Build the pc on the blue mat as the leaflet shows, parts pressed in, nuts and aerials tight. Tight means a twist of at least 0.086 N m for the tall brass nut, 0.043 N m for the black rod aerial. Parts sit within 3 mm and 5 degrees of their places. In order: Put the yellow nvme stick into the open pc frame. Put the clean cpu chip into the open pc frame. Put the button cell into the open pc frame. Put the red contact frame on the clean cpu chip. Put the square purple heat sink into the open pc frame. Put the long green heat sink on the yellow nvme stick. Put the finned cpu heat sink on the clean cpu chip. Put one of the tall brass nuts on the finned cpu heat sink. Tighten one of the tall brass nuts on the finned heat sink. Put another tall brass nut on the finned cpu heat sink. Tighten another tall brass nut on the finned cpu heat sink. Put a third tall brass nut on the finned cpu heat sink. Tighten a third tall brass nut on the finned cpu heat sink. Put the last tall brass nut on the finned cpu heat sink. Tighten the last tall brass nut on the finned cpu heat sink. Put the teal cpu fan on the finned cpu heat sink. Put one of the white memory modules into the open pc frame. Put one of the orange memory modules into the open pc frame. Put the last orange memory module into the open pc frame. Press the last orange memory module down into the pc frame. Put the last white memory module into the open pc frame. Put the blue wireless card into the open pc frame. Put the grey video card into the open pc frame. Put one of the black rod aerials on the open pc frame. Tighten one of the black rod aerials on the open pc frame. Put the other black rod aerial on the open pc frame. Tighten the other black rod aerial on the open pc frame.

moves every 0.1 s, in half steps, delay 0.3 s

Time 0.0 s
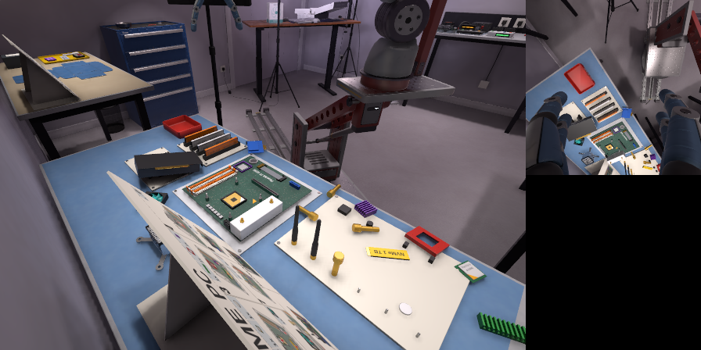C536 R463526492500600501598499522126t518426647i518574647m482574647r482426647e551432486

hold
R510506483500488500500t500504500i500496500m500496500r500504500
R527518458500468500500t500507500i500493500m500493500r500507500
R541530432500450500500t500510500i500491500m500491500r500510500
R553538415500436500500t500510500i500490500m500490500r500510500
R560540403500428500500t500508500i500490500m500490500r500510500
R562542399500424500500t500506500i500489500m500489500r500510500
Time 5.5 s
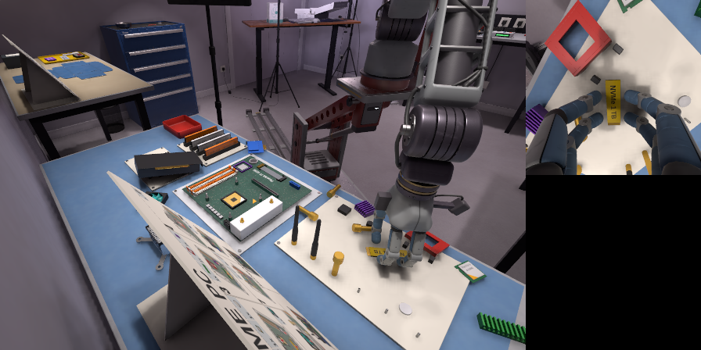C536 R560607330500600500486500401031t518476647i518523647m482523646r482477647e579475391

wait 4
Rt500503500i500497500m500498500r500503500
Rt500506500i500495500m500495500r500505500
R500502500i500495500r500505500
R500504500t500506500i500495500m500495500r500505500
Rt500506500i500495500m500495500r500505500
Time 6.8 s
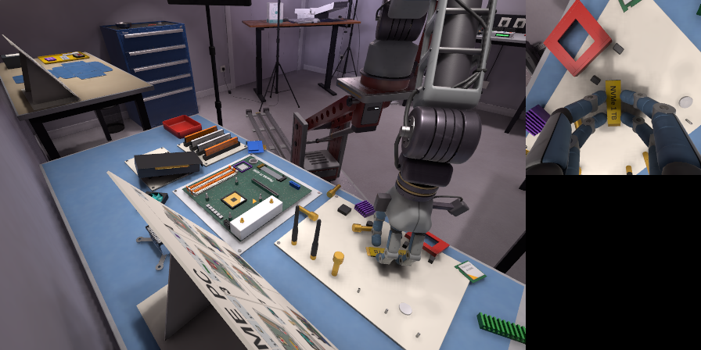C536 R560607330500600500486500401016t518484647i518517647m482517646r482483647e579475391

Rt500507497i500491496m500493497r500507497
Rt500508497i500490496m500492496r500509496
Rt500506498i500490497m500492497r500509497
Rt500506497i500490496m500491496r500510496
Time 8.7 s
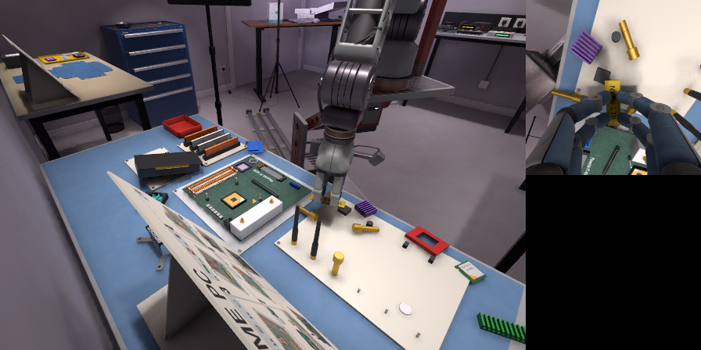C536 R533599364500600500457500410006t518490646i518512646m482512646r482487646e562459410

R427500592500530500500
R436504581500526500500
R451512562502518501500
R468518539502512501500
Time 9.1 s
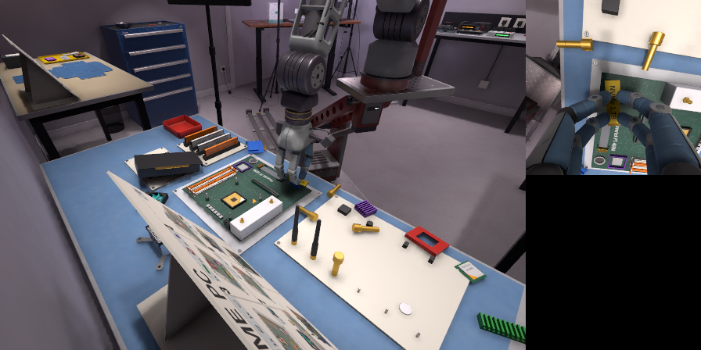C536 R516599385500600500438500422006t518490646i518512646m482512646r482487646e550456421

R486512517
R495504504
R500500500
hold
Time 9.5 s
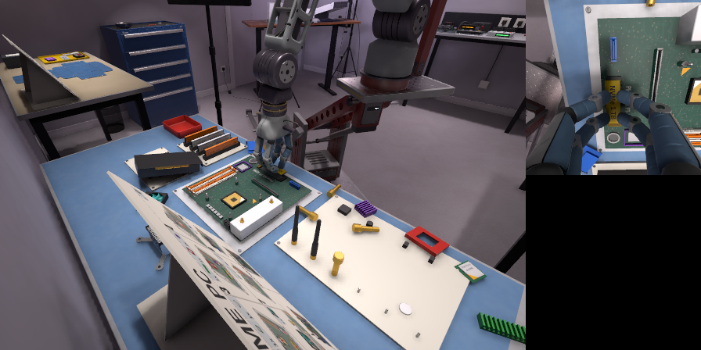C536 R505601399500600500427500432006t518490646i518512646m482512646r482487646e542457429

hold
hold
hold
hold
R499506497
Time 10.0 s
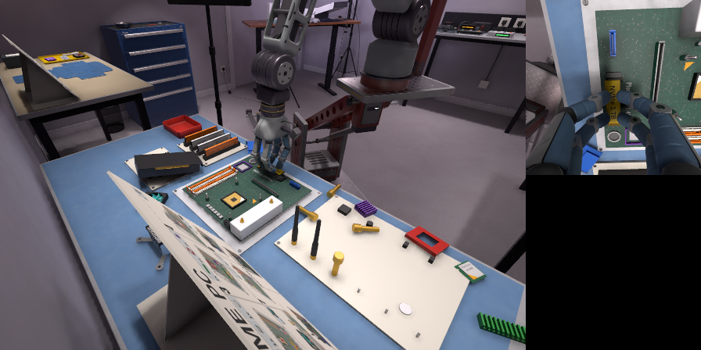C536 R505601400500600500426500432006t518490646i518512646m482512646r482487646e542457429

R500510496
R500512496
R501510498
R500512500
R500512500
R500514500
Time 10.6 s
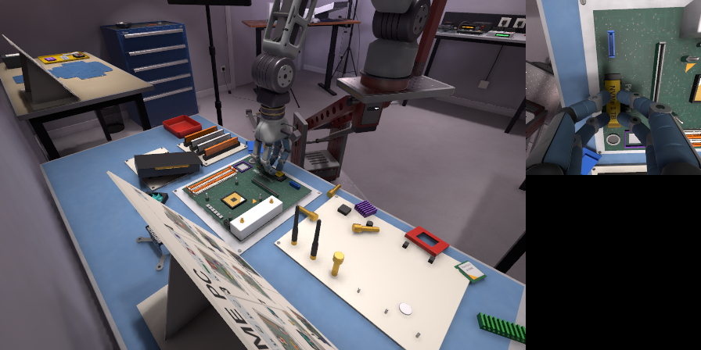C536 R505603399500600500426500432006t518490646i518512646m482512646r482487646e541459428

R500514500
R501518498t500508496m500499500
R501522498
R501526498
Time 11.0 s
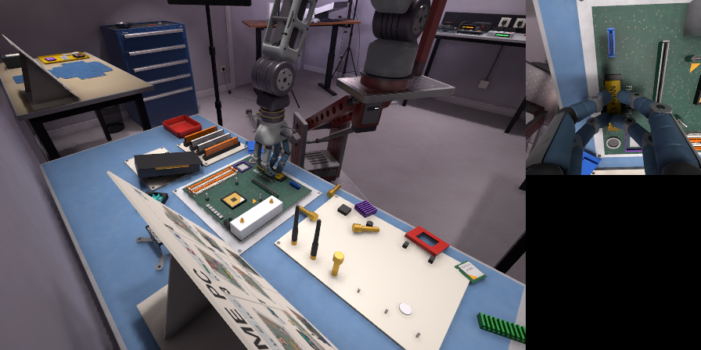C536 R505605399500600500426500432006t518490646i518513646m482502641r482488646e540460428

R501530498
R501532498
R499500497
hold
hold
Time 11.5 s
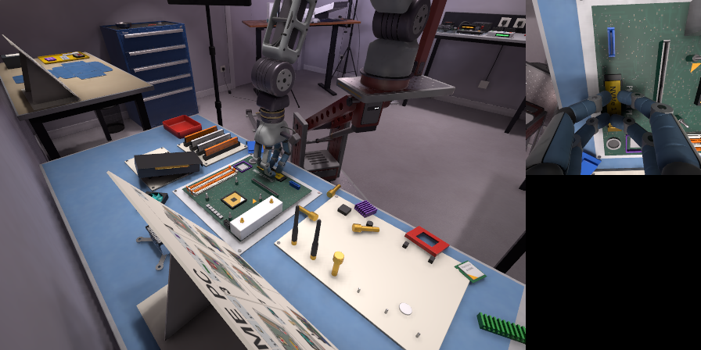C536 R505605399500600500426500432007t518490645i518513645m482502641r482488645e540460428

R499504497500500500500
hold
hold
R500500500
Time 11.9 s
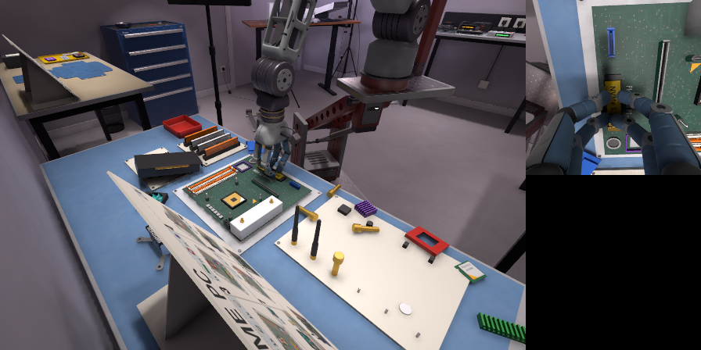C536 R505605399500600500426500432006t518490645i518513646m482502641r482488646e540460428

hold
hold
hold
R500500500
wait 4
R499502497t500504498i500490496m500503501r500508497
Rt500496500i500499499m500511504r500499500
Rt500491501i500505500m500516505r500493501
R500494500t500490501i500507501m500514504r500492501
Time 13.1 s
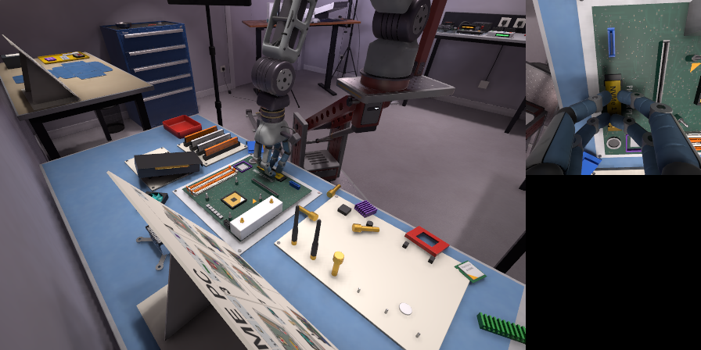C536 R505605399500600500426500433006t518491645i518513646m482502641r482489646e540460428

R500484500t500494501r500492501
R500476500m500506501r500497500
R500474500i500501500m500502500
R500484500
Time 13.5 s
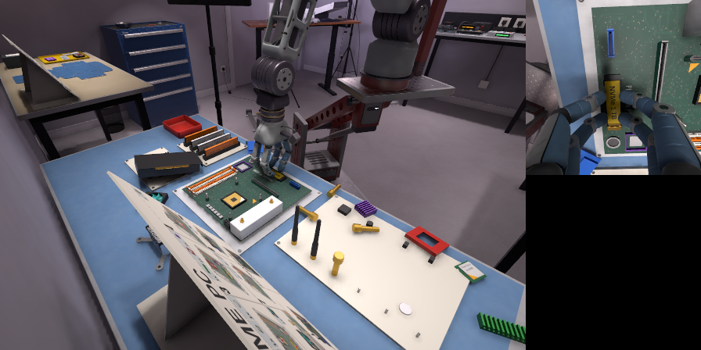C536 R505604399500600500426500432020t518482646i518517646m482516646r482482646e540460428

R500494500
hold
hold
R524500479500502500500t500498500i500502500m500502500r500498500
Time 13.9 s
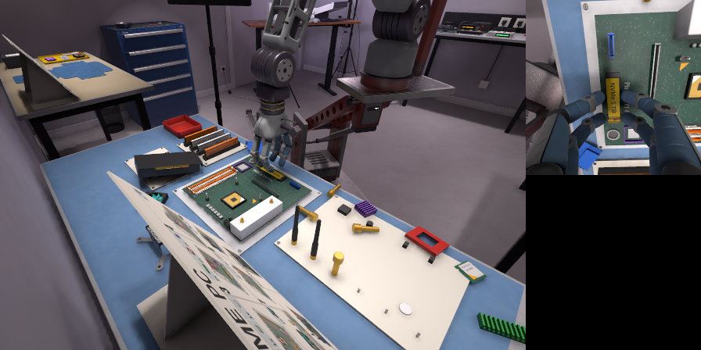C536 R505600399500600500426500432022t518481647i518519647m482519646r482481646e542457429

R550500457500506500500t500495500i500506500m500505500r500495500
R574500439500508500500t500491500i500509500m500509500r500491500
R584500430500508500500i500508500
R593502422500508500500
R596502421500508500500
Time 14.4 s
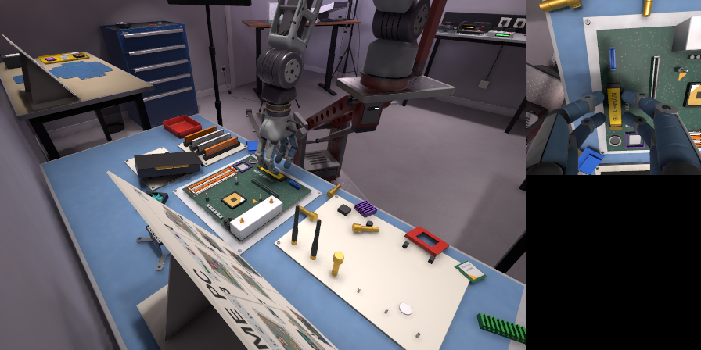C536 R510600395500600500425500434026t518479647i518521647m482521646r482479646e545456426

R597500422500510500500r500499500
R596500421500510500500
R596500421498510499500
R594500420498510499500
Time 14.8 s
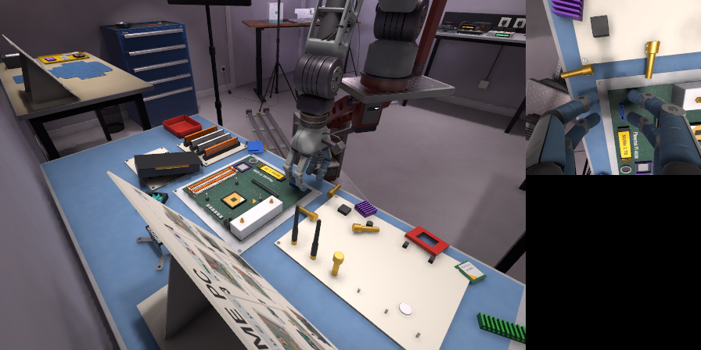C536 R529600379500600501421500439041t518472647i518529647m482528646r482472646e557456416

R596500421498510499500
R597502419500510500500
R596502421501512498500
R594500420499512497500
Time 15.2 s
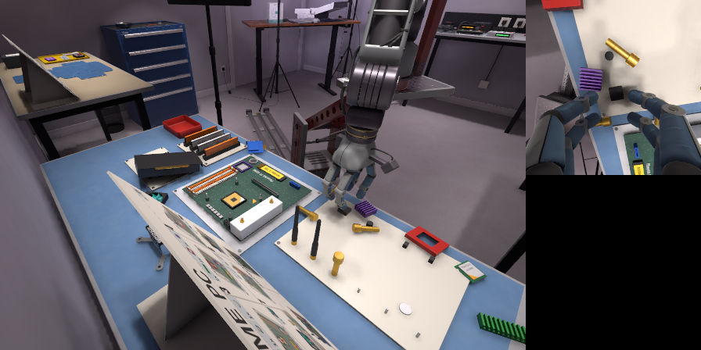C536 R549600362499600500417500445041t518471647i518529647m482529646r482471646e571457406

R596500421498512499500
R596500421498514499500
R587500428498514499500
R578500436500514500500
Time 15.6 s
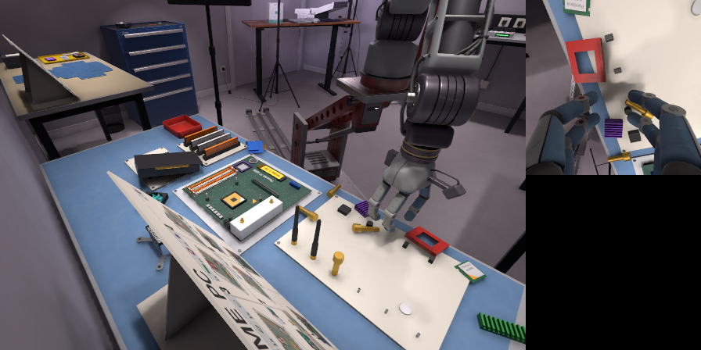C536 R570600344500600501412500452041t518471647i518529647m482529646r482471646e585462398

R562502448500512500500
R544502463498508499500
R523500481
hold
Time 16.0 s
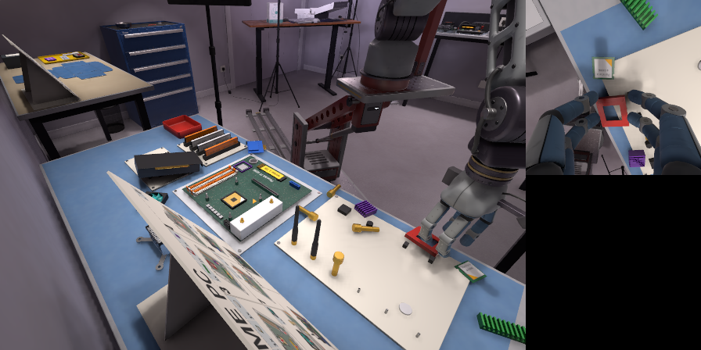C536 R589600329499600501408500462041t518471647i518529647m482529646r482471646e597468391

hold
R499500502500500500500
hold
hold
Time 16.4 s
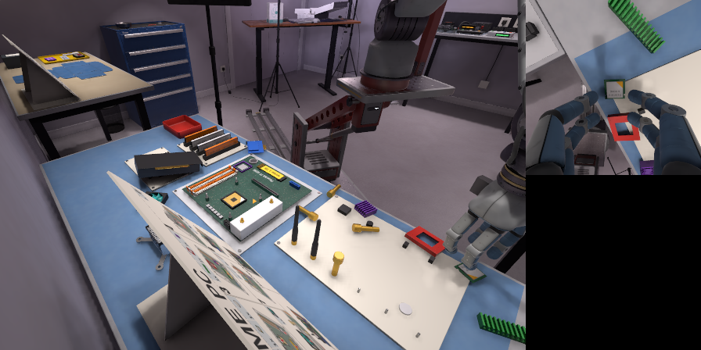C536 R595600323500600500406500465041t518471647i518529647m482529646r482471646e600471389

hold
R497512501
R496526500
R496530500
R497522501500502500500
R499512502
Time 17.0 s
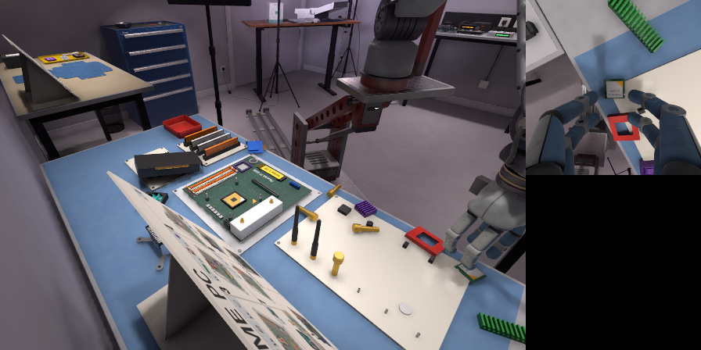C536 R594601324500600500406500465041t518471647i518529647m482529646r482471646e600471389

hold
hold
hold
R501502498
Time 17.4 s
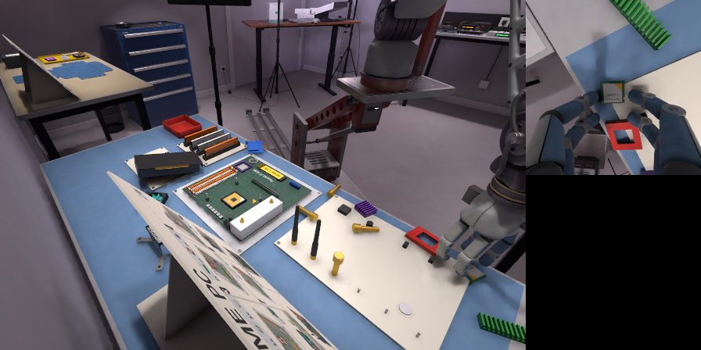C536 R594605324500600500406500466041t518471647i518529647m482529646r482471646e600474388

R500508500
R500512500
hold
hold
R500500500
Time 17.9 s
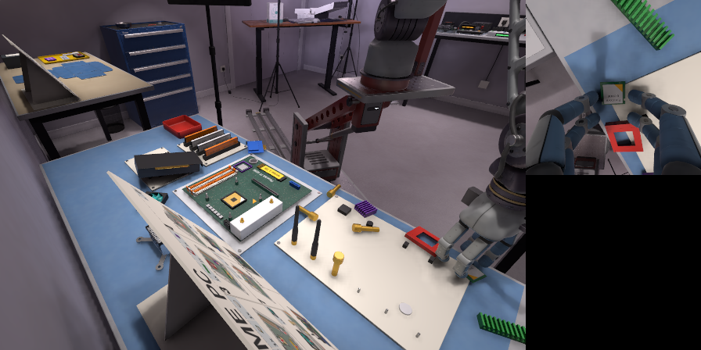C536 R594607324500600500406500466041t518471647i518529647m482529646r482471646e600475387

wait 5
Rt500503500i500497500m500497500r500503500
Rt500505500i500495500m500496500r500505500
Rt500505500m500496500
Rt500505500i500495500m500496500r500505500
Rt500505500i500495500m500496500r500505500
Rt500505500i500495500m500496500
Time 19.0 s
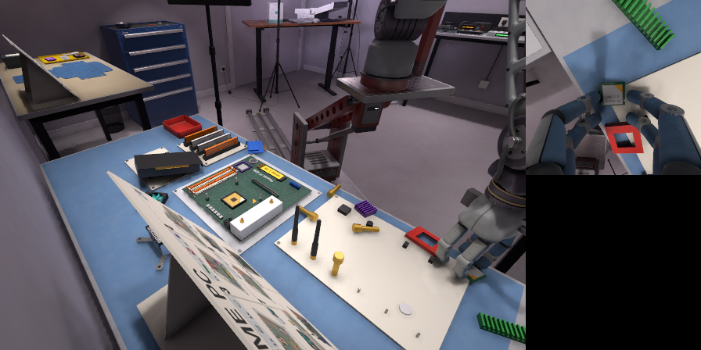C536 R594607324500600500406500466034t518475647i518526646m482526646r482474646e600475387

Rt500505500i500495500m500496500r500505500
Rt500505500i500495500m500496500r500504500
Rt500499500i500500499m500496500r500505500
R502502501i500500499m500496500r500505500
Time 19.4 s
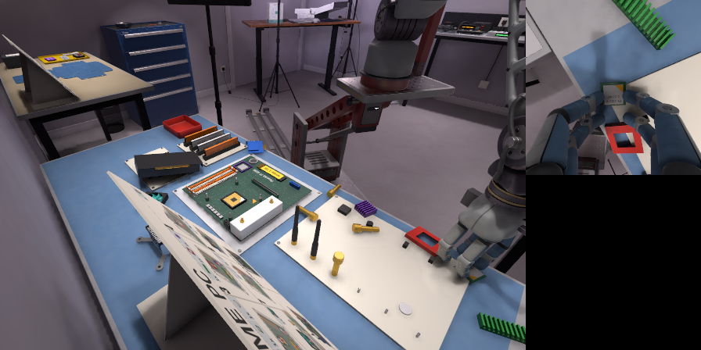C536 R594607324500600500406500466024t518481647i518521647m482521646r482480646e600475387

R500504500m500496500r500505500
R500502500m500496500r500505500
R500502500i500501500m500496500r500505500
Rt500501500m500496500r500505500
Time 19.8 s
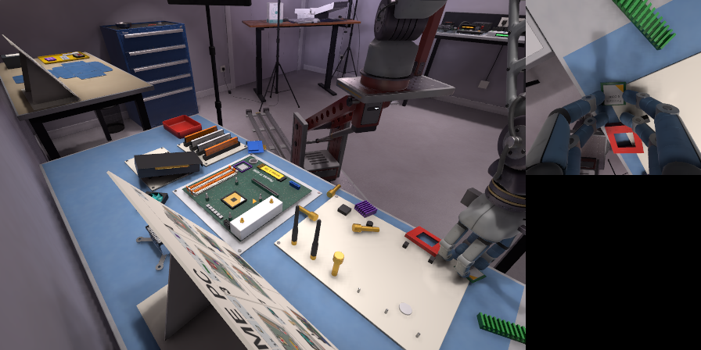C536 R594607324500600500406500466024t518481647i518521646m482517646r482485646e600475387

Rm500496500r500505500
Rm500496501r500505500
Rm500496501r500504500
Rm500496501
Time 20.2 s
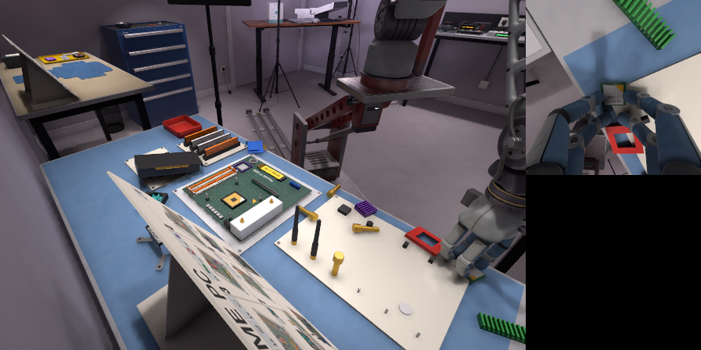C536 R594607324500600500406500466025t518480647i518521646m482512646r482491647e600475387

R500504500m500495500
Rt500504499i500496499m500495498r500505498
R502504501t500508497i500490497m500490495r500511495
R502502501t500508497m500490495
Rt500505498i500492498m500492496r500509496
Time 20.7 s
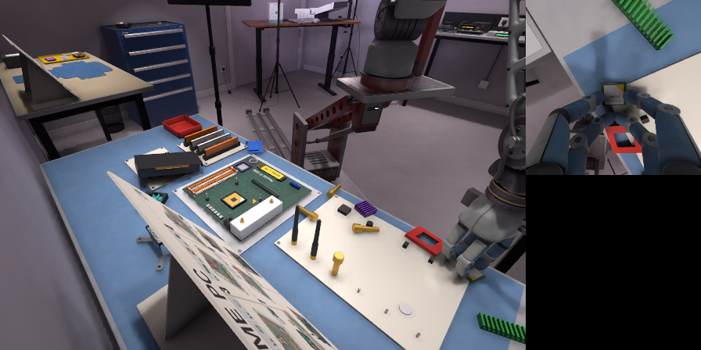C536 R594607323499600500406500466025t518481647i518522646m482508647r482494647e600475387

Rt500502500i500495499r500509496
Rt500503500i500494499m500490496r500511495
Rt500504499i500493498m500489495r500512494
Rt500505498i500492497m500488494r500513493
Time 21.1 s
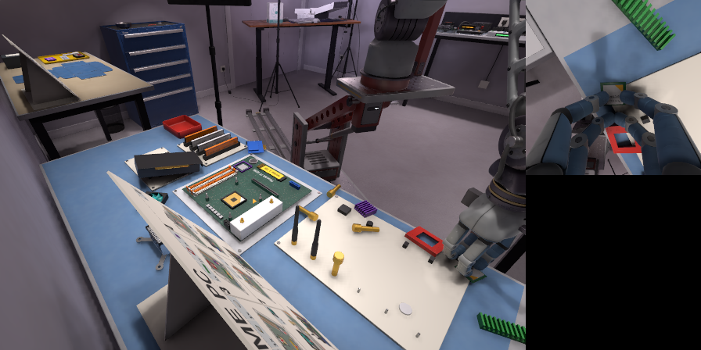C536 R594607323500600500406500466014t518487645i518517645m482507646r482495647e600475387

R494486503500496500500t500506498i500490497m500486494r500514493
R485456505500488500500i500489496m500486493r500515492
R477422508500474500500t500506497
R472398509500458500500
R460392514500450500500
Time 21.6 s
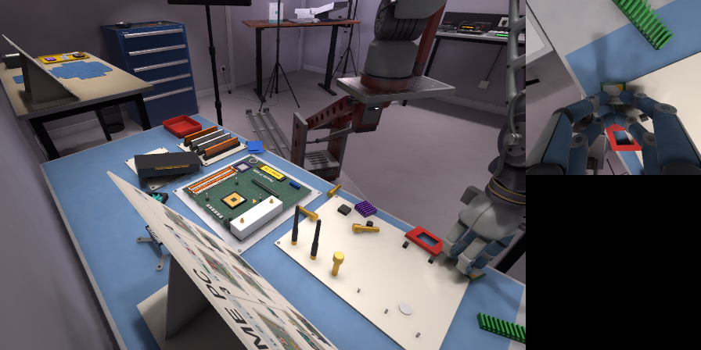C536 R593605324500600500407500464013t518487645i518516645m482507646r482496646e599474388

R443398518500446500500
R420428528502448501500
R397466536502454501500
R382494541500458500500
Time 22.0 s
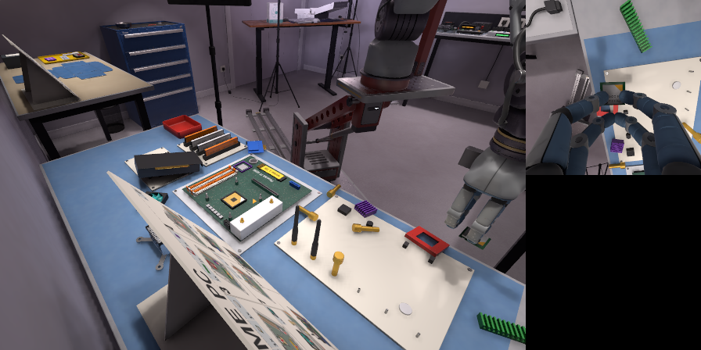C536 R586584327500600499422500437013t518486645i518516645m482507646r482496646e596461396

R380500544500460500500
R378500543500460500500
R378500543502460501500
R378500543502460501500
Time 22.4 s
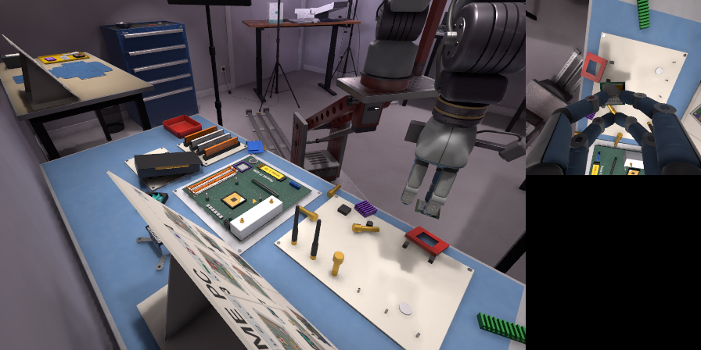C536 R563577335500600500448500415013t518486645i518516645m482507646r482496646e586454403

R381500543499462502500
R380502544499462502500
R380502544500460500500
R378500543500458500500
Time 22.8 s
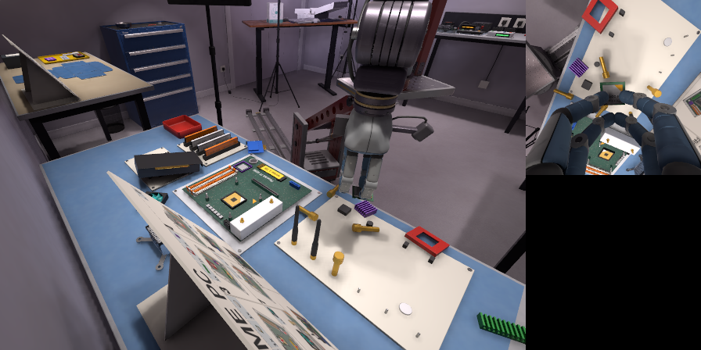C536 R538577344501600500475500403013t518486645i518516645m482507646r482496646e572454408

R380500544499458502500
R380500544501458503500
R381502543501458503500
R389516541500454500500
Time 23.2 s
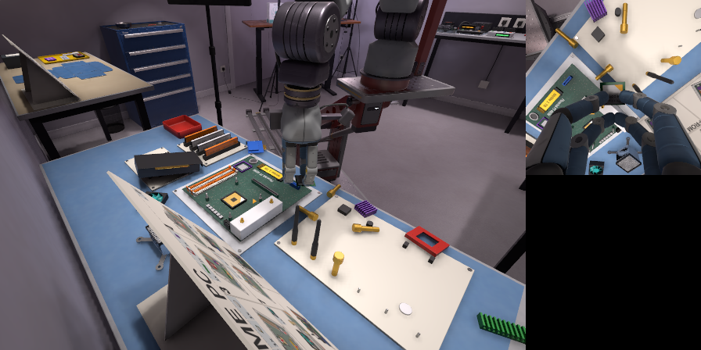C536 R512577354501600500505500400013t518486645i518516645m482507646r482496646e558457414

R403546537500450500500
R425574526499448502500
R451590518499450502500
R471586511501458503500
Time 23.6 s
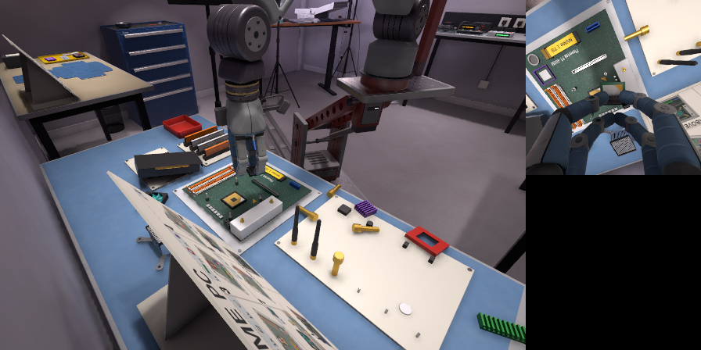C536 R487579363501600500537500407013t518486645i518516645m482507646r482496646e545464418

R482572508501472503500
R488544505499486502500
R495520501
hold
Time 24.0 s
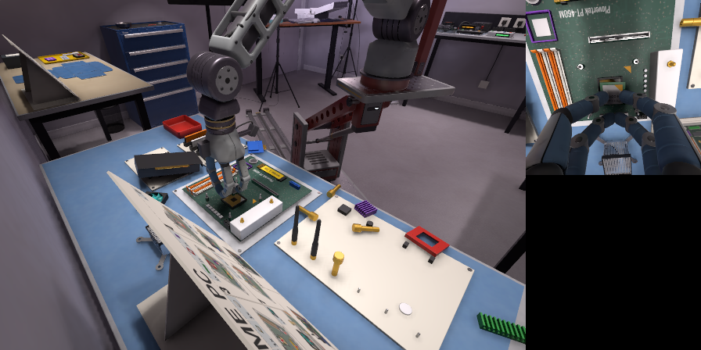C536 R477597367501600500565500424013t518486645i518516645m482507646r482496646e535479418

hold
hold
hold
hold
hold
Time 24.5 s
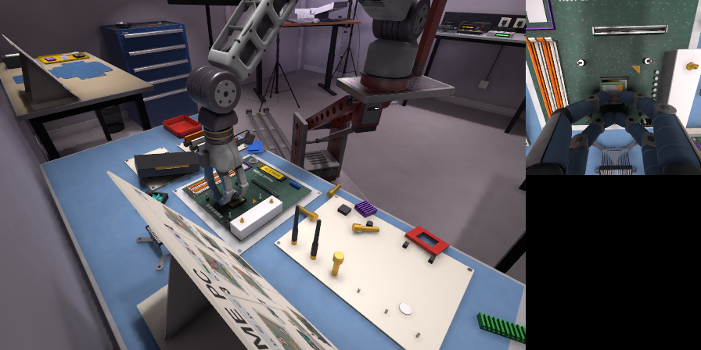C536 R476601367500600500568500427013t518486645i518516645m482507646r482496646e533483417

R502502501
R504506498503502499500
R504508498
R502512497
R500512500
R500512500
R500510500
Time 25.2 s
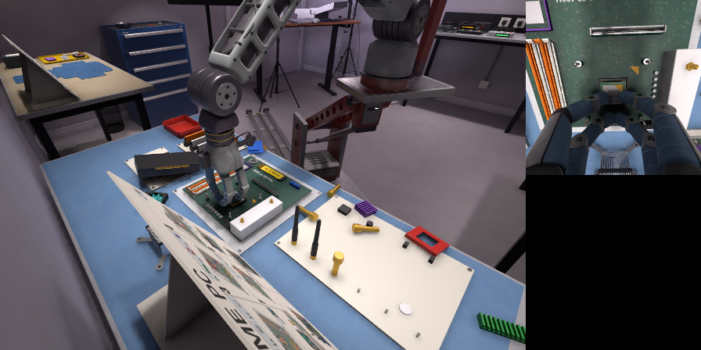C536 R477602367500600501567501426013t518486645i518516645m482507646r482496646e533484416

hold
R500500500
hold
hold
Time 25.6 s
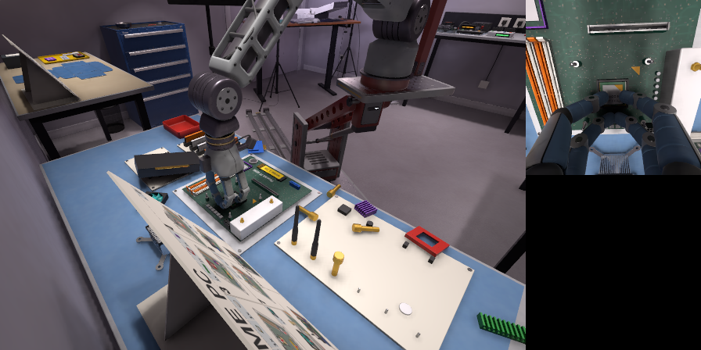C536 R477604367500600501567500426013t518486645i518516645m482507646r482496646e533485416

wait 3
R500500500500502500500i500491497r500514493
Rt500503499i500495498m500494496r500505496
Rt500496501i500501501m500506500r500491500
R500498500t500492502i500506502m500514501r500483501
R500492500t500491502i500507502m500514501r500484501
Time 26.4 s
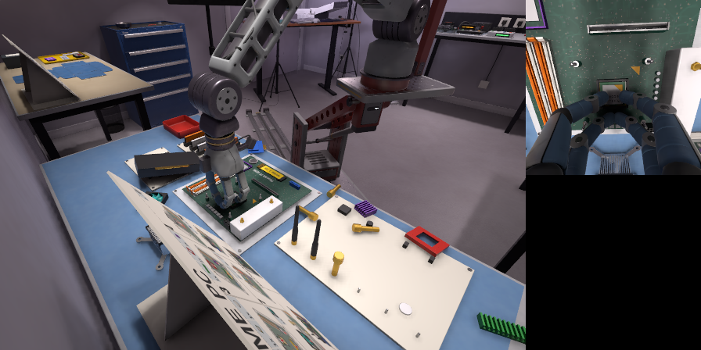C536 R477604367501600501567501426013t518486645i518516645m482507646r482496646e533485416

R500484500i500505501
R500476500t500498500
R500474500
R500482500
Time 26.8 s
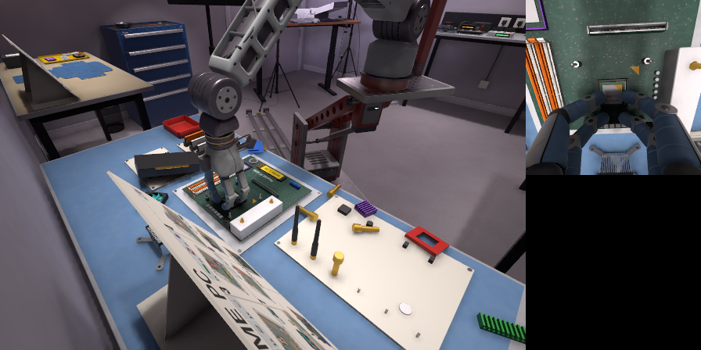C536 R477603367501600501567501426024t518480647i518520647m482518646r482483646e533485416

hold
hold
R506470497500502500500m500501500r500499500
R512436491500508500500
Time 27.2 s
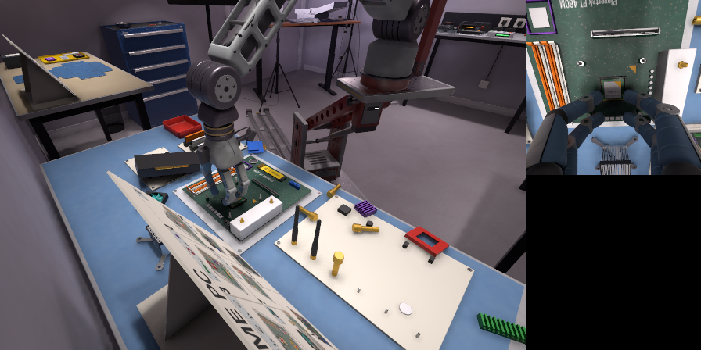C536 R477599367500600501567501426028t518478647i518522647m482522646r482478646e534481417

R519408483500528500500
R530404476500546500500
R555426456500550500500
R581462435500548500500
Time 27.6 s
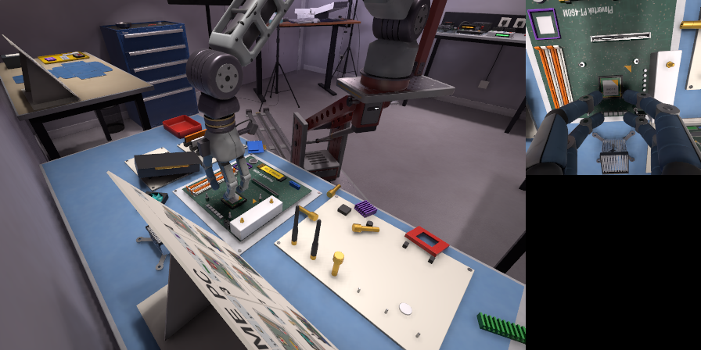C536 R478592366500600501565501424028t518478647i518522647m482522646r482478646e536477418

R593490426501544498500
R596494424500542500500
R597500422500542500500
R599500423498542499500
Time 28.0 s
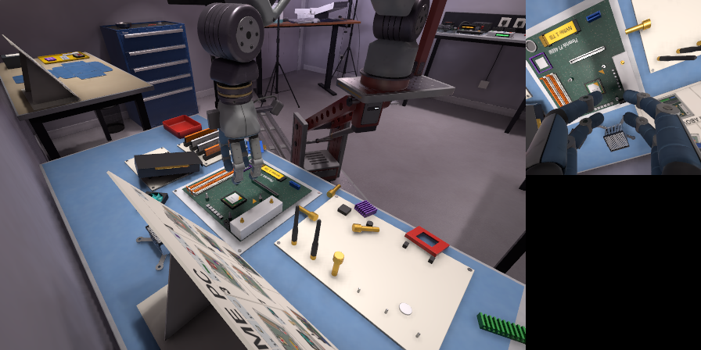C536 R489577357500600501535501406028t518478647i518522647m482523646r482478646e545467416

R596502424498542499500
R596500424500542500500
R596500424500542500500
R597500422498542499500
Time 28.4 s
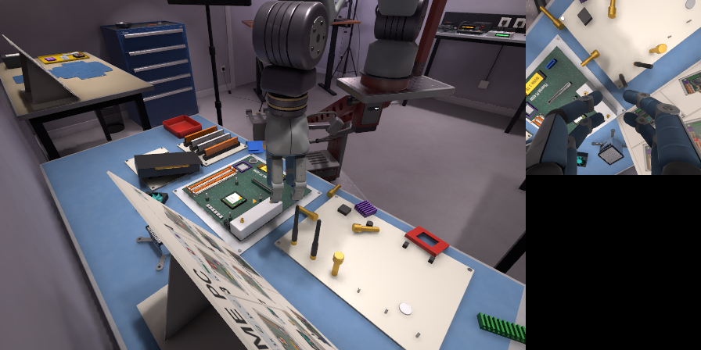C536 R510576340500600501505501400028t518478647i518522647m482523646r482478646e556467407

R597500422499542497500
R595506426499542497500
R586526434500548500500
R572550442500552500500
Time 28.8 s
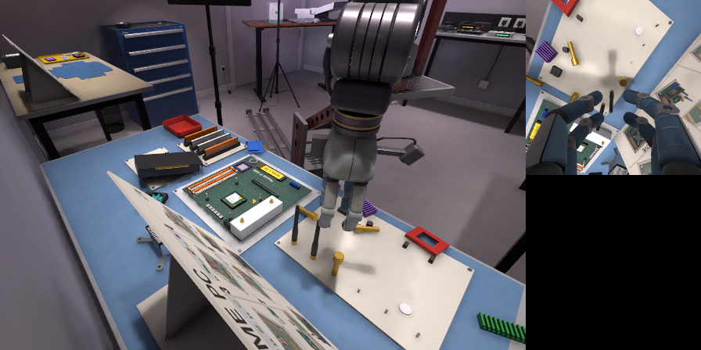C536 R531576324500600500474500404028t518478647i518522647m482523646r482478646e567470398

R551576460500550500500
R529586477498542499500
R516576488498526499500
R509556492
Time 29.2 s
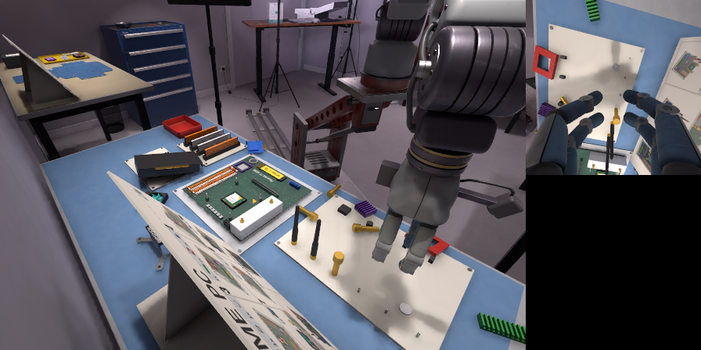C536 R549582309500600501442501418028t518478647i518522647m482523646r482478646e576480389

R505530496
hold
hold
R500500500
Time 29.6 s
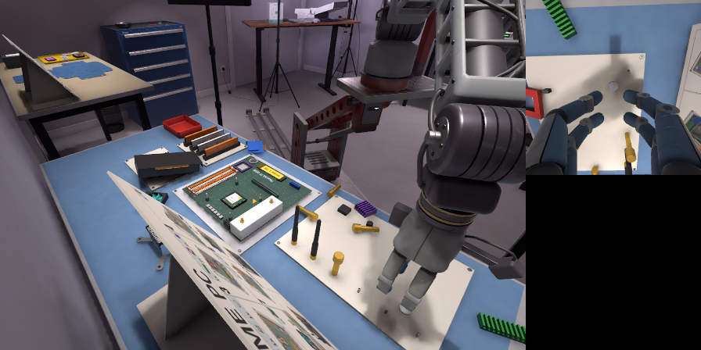C536 R554597305500600500427501432028t518478647i518522647m482523646r482478646e578491385

hold
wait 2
R499518502499500502500
R498536503
R499538502
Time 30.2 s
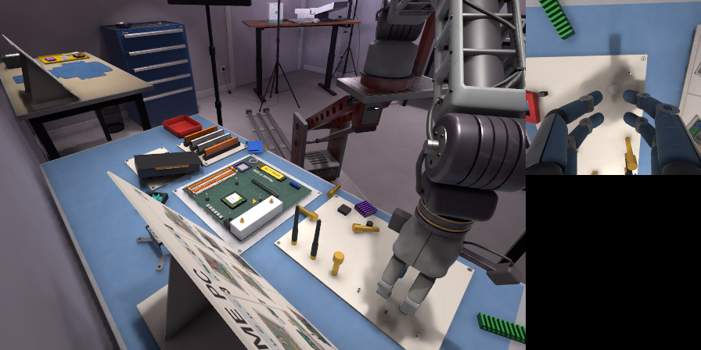C536 R554599305500600500427500432028t518478647i518522647m482523646r482478646e578492385

R498526499
R500514500
hold
R500500500
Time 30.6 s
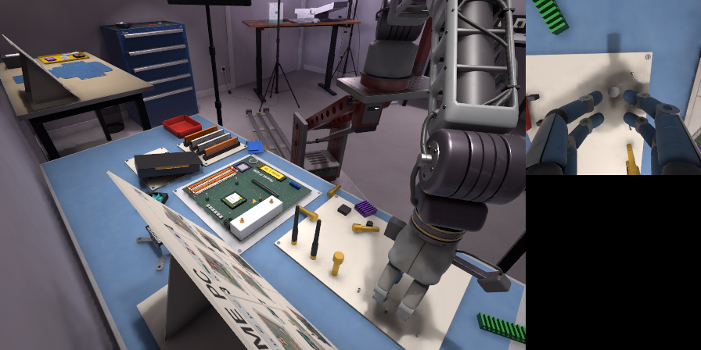C536 R554604305500600500427500432028t518478647i518522647m482523646r482478646e578495384

hold
hold
R500504500
R500510500
R500510500
